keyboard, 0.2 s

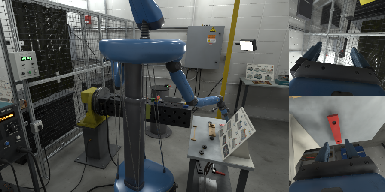R 779 713 1458, 44 89 -13, 28 0 96, 50. L -400 240 1967, -42 42 80, -89 0 -46, 94. Base. Camera 791, 0 31 95, 100 -1 0

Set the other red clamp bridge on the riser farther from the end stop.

R> f11 w2
